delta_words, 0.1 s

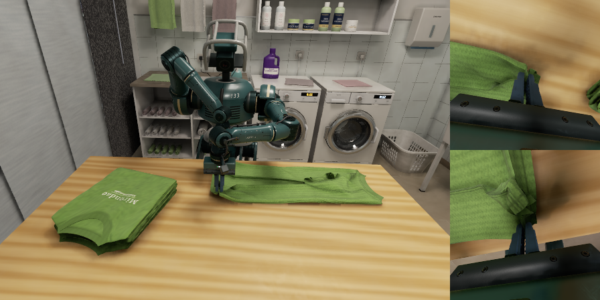R -7 571 1007, -1 100 0, -100 -1 3, 4. L -12 572 790, -1 100 0, -100 -1 3, 6. Base. Camera 621, 1 46 89, 100 -2 0

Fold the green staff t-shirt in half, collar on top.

R right 4 up 18 tipaway 0 close 3 L right 4 up 18 tipleft 1 open 1 B500500500
